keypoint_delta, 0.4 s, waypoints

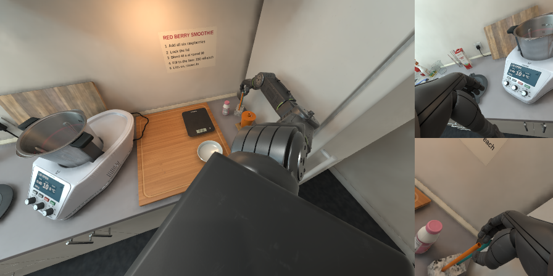R 220 511 720, -6 98 19, -29 -20 94, 22, tips 13 22 104, 19 57 105, 5 56 105, -9 34 55, -18 33 50. L -635 339 -90, 19 97 16, 75 -4 -66, 78, tips 12 6 105, 17 -85 105, 3 -85 105, -11 -85 102, -24 -85 87. Base. Head -57 54. Camera 691, 0 81 59, 100 0 0

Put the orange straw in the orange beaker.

R500518502497498508502502490t500504500i500496500m500493500r500500500l501500499 L500500500497500503503500497t500500500i500500500m500500500r500500500l500500500 B500500500
